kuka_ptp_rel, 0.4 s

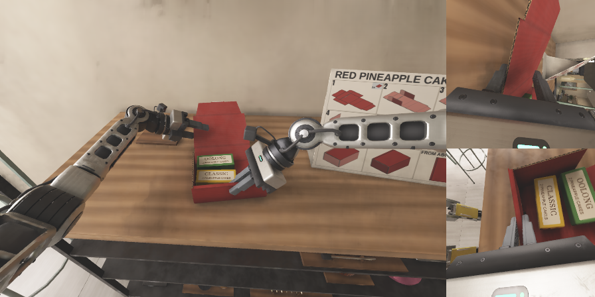R joints 97 42 -112 108 -58 38 -52, 406 -28 912, -5 67 -74, 99 11 3, 9. L joints 54 19 -33 56 -89 63 1, 642 78 921, 35 -83 -45, -27 -54 80, 51. Torso joints 381. Base. Head 0 39. Camera 125 0 1265, 78 0 -63, 0 -100 0

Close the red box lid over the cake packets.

R: PTP_REL {A1 0.06, A2 -0.31, A3 -0.03, A4 -0.37, A5 0.25, A6 0.43, A7 0.18}
R: GRIP(0.0)
L: PTP_REL {A1 -0.74, A2 1.77, A3 1.58, A4 6.28, A5 0.78, A6 5.34, A7 -17.02}
L: GRIP(50.0)
